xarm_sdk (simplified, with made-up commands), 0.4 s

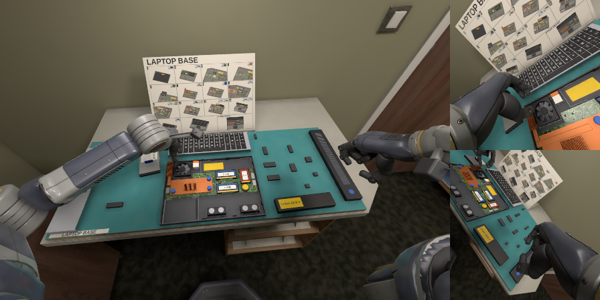R 350 -346 1040, 0 0 -100, 91 42 0, 13, tips 17 27 106, 17 66 108, 6 43 74, -10 40 66, -22 39 60. L 535 119 930, 0 0 -100, -100 -5 0, 26, tips 15 -25 125, 24 -66 126, 6 -67 125, -10 -40 66, -22 -39 59. Base. Camera 110 -8 1429, 65 -6 -76, -9 -100 0
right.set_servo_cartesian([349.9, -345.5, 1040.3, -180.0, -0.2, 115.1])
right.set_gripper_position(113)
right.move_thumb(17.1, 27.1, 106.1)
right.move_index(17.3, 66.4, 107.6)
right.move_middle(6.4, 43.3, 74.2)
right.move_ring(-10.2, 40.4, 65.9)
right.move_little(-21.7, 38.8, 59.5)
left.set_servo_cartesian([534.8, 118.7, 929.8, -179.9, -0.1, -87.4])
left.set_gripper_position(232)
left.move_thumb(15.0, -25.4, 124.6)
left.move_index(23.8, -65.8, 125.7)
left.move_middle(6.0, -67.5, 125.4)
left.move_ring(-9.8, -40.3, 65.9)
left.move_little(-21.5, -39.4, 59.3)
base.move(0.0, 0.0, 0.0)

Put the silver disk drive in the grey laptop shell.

right.set_servo_cartesian([349.8, -345.5, 1040.3, -180.0, -0.2, 115.1])
right.move_thumb(17.0, 27.1, 106.1)
right.move_index(16.9, 66.2, 107.4)
right.move_middle(6.3, 43.4, 73.8)
right.move_ring(-10.2, 40.5, 65.4)
right.move_little(-21.4, 38.7, 59.6)
left.set_servo_cartesian([540.3, 157.1, 929.4, -180.0, 0.0, -85.0])
left.set_gripper_position(146)
left.move_thumb(15.0, -30.8, 124.1)
left.move_index(23.7, -61.6, 125.2)
left.move_middle(6.0, -63.8, 125.4)
left.move_ring(-9.9, -40.2, 65.1)
left.move_little(-21.3, -39.5, 59.4)
base.move(0.0, -0.1, 0.0)
